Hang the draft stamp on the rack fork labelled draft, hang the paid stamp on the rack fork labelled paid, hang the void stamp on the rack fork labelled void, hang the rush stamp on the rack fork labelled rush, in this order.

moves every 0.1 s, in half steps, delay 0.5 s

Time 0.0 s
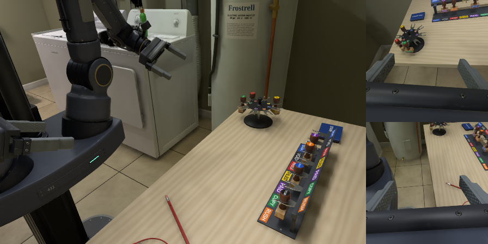C530 R433561356560545566576495435110e348479339 L492567469583549472453533418110e425474445

hold
Le493500503
Le480500511
R498498501 Le471500515
L498498501e467500516
Le467502516
Le465502518
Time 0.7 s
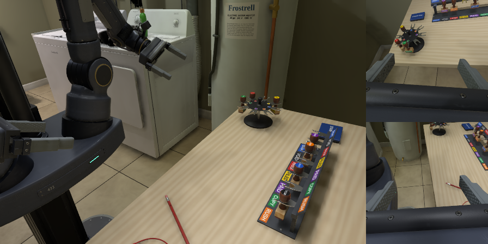C530 R433561356560545566576495435110e348479339 L492567469583549472453533418110e425474445

Le467504519
Le465506520
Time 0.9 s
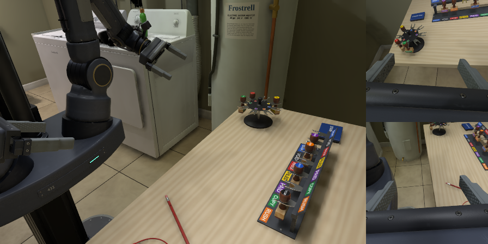C530 R433561356560545566576495435110e348479339 L492567469583549472453533418110e423474446

Le464506522
Le462508523
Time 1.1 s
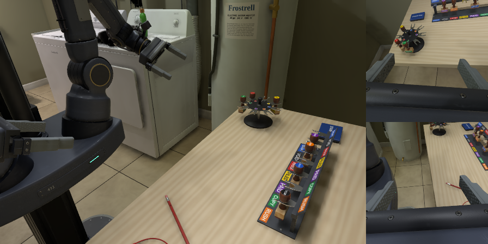C530 R433561356560545566576495435110e348479339 L492567469583548472453533418110e419474448

Le460510524
Le457512527
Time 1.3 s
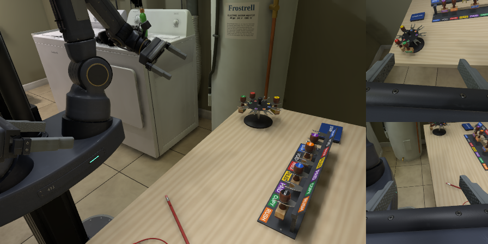C530 R433561356560545566576495435110e348479339 L492567469583548472453533418110e416474450

Le456514528
L499500498500500500460e457518530
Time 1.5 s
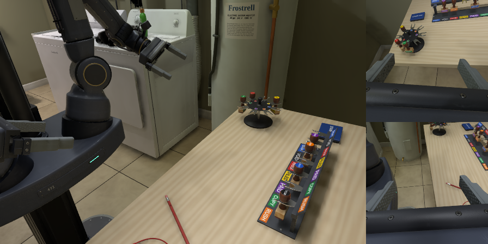C530 R433561356560545566576495435110e348479339 L492567469583548472453533418110e412475452

L502502493500500500460e469514525
L510504484500500503460e488508517
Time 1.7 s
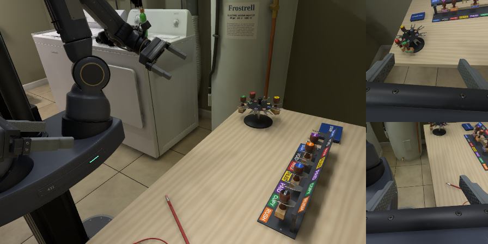C530 R433561356560545566576495435110e348479339 L492567469583548472453533418110e408476455

R500500500 L522508467498500504460
L535510448498500507460
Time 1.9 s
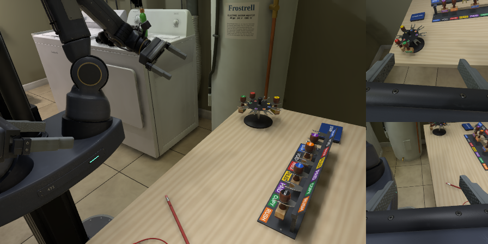C530 R433561356560545566576495435110e348479339 L492567469583548472453533418110e404477458

L546514432496502508462
L551516420496502508500
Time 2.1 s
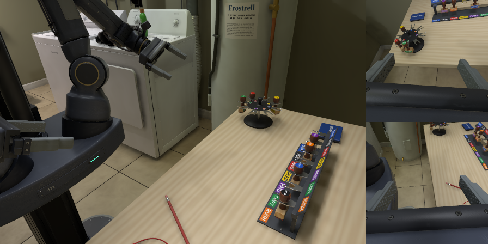C530 R433561356560545566576495435110e348479339 L492567469583548472453533418109e399479461

L553520413496502508500
L555520412498502510500
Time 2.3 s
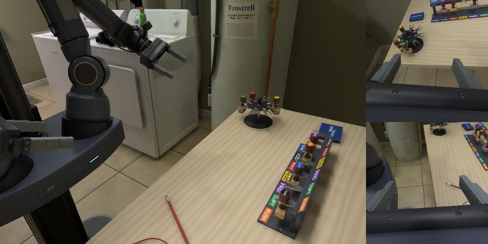C530 R433561356560545566576495435110e348479339 L493567468583549472453532418089e398480463

L555518415495502509500
L556516414495502509500
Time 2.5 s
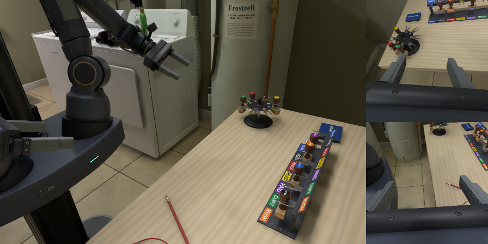C530 R433561356560545566576495435110e348479339 L497568463581550471452530418070e399480465

L543514432498500507500
L526508459498500504500
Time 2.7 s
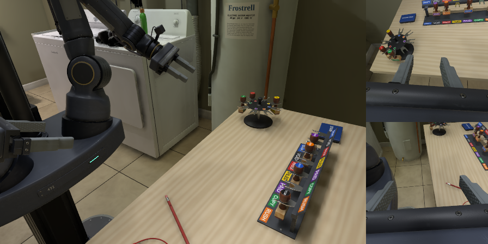C530 R433561356560545566576495435110e348479339 L504570452579553469450527418039e405479469

L514502476
L509502482498502501500
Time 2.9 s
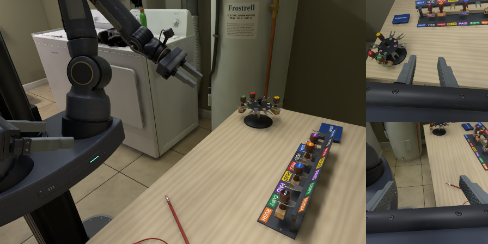C530 R433561356560545566576495435110e348479339 L510573443577556468448524418036e415478470

L510502484
L512502483498500501500
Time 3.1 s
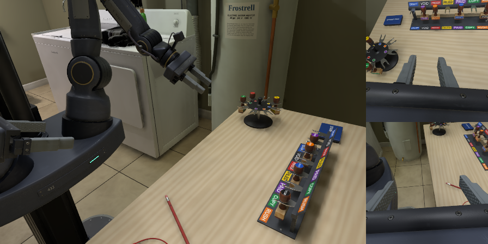C530 R433561356560545566576495435110e348479339 L515575434574558467447521418036e425478470

L510502484
L509504482498500501500
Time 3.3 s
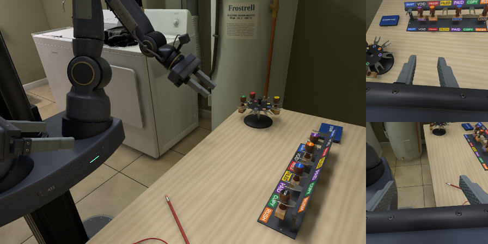C530 R433561356560545566576495435110e348479339 L518575430574559467447520418036e431478469

L510502484
L510502484498502501500
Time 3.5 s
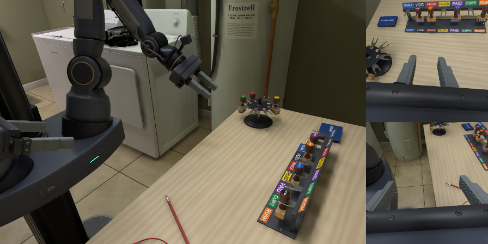C530 R433561356560545566576495435110e348479339 L519576429573559466446519418036e433478469

L511504481500502503500e518502488
L509504480500500503500e517500476
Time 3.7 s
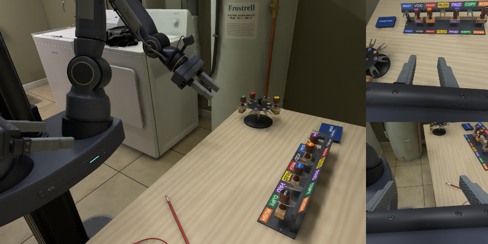C530 R433561356560545566576495435110e348479339 L520576427573559466446518418036e435479469

L511502478e518496468
L512502477498500501500e515496465
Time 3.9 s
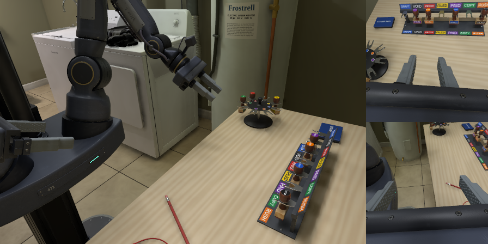C530 R433561356560545566576495435110e348479339 L521577425573560465446518418036e437479469

L514502476e518498465
L514502479500500503500e517498471
